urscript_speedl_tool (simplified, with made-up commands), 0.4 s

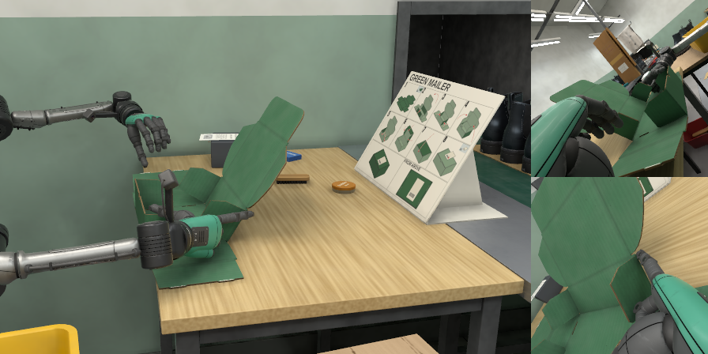R -140 413 1087, -35 20 92, 93 16 32, 96, tips 34 -26 116, 34 152 84, 6 40 64, -10 38 59, -22 38 55. L -284 376 1437, 35 78 -52, -41 62 66, 68, tips 15 -5 124, 21 -88 125, 4 -88 125, -12 -89 122, -27 -88 109. Base. Camera 1211, 0 29 96, 100 0 0

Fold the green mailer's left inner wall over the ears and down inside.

right: speedl(in_tool([0.000, 0.000, 0.000, 0.00, 0.00, 0.00]), a=5)
right: rq_move(0)
right: set_thumb([0.000, 0.000, 0.000])
right: set_index([0.000, 0.000, 0.000])
right: set_middle([0.000, 0.000, 0.000])
right: set_ring([0.000, 0.000, 0.000])
right: set_little([0.000, 0.000, 0.000])
left: speedl(in_tool([0.043, 0.007, 0.099, 0.18, -0.19, -0.25]), a=5)
left: rq_move(75)
left: set_thumb([0.000, 0.000, 0.000])
left: set_index([0.000, 0.000, 0.000])
left: set_middle([0.000, 0.000, 0.000])
left: set_ring([0.000, 0.000, 0.000])
left: set_little([0.000, 0.000, 0.000])
set_base([0.000, 0.000, 0.000])
